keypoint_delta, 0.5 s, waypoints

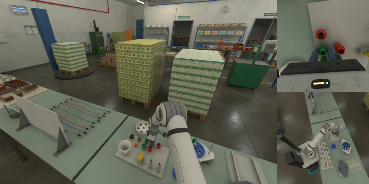R 113 803 624, 0 100 0, -44 0 -90, 29. Base. Camera 838, 0 48 88, 100 0 0

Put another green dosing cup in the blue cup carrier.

R537429487488500474513500525 B499500500
